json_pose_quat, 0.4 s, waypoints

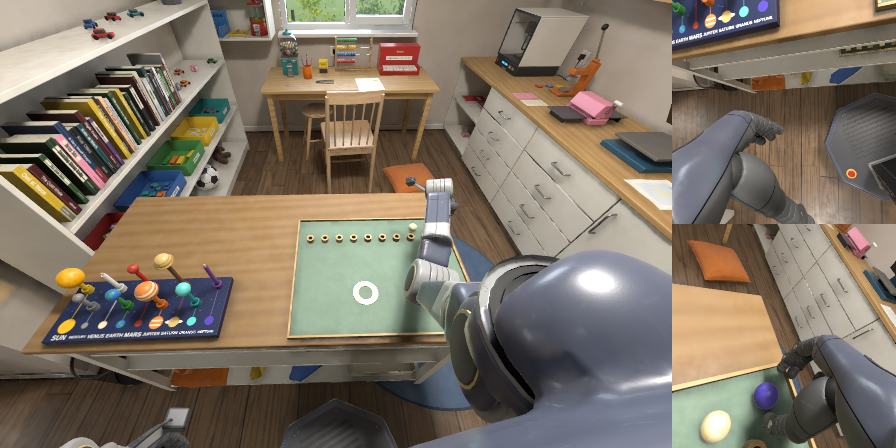R 508 -635 63, 0 0 -100, 34 -94 0, 50, tips 15 14 124, 24 79 125, 6 80 125, -10 40 66, -21 39 59. L 187 213 136, -52 -9 -85, -84 -14 53, 96, tips 15 12 123, 21 -106 124, 4 -106 125, -13 -107 122, -28 -104 102. Base. Head -26 48. Camera 103 -36 728, 60 -30 -74, -45 -90 0
{"right": {"position": [0.508, -0.635, 0.063], "rotation": [0.001, 0.985, 0.173, 0.001], "gripper": 0.050, "thumb": [0.015, 0.014, 0.124], "index": [0.024, 0.079, 0.125], "middle": [0.006, 0.080, 0.125], "ring": [-0.010, 0.040, 0.066], "little": [-0.021, 0.039, 0.059]}, "left": {"position": [0.187, 0.213, 0.136], "rotation": [0.211, 0.736, -0.619, -0.177], "gripper": 0.096, "thumb": [0.015, 0.012, 0.123], "index": [0.021, -0.106, 0.124], "middle": [0.004, -0.106, 0.125], "ring": [-0.013, -0.107, 0.122], "little": [-0.028, -0.104, 0.102]}, "base": [0.000, 0.000, 0.000], "head": [-0.461, 0.837]}

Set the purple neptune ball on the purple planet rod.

{"right": {"position": [0.508, -0.637, 0.029], "rotation": [0.000, 0.984, 0.178, 0.000], "thumb": [0.015, 0.014, 0.125], "ring": [-0.010, 0.041, 0.066]}, "head": [-0.460, 0.837]}
